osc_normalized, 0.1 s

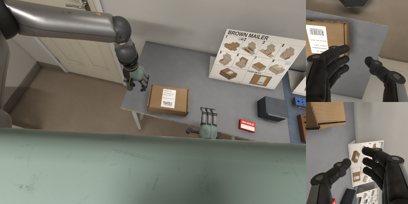R 370 -242 158, 97 -10 -24, 24 -2 97, 22, tips 0 -21 145, 23 19 146, 0 19 147, -23 19 146. L 482 98 207, 1 -8 -100, 10 99 -8, 30, tips 0 25 145, 23 -23 147, 0 -23 147, -23 -23 147. Base. Head 3 66. Camera 113 3 825, 41 2 -91, 5 -100 0

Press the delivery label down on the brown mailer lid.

done
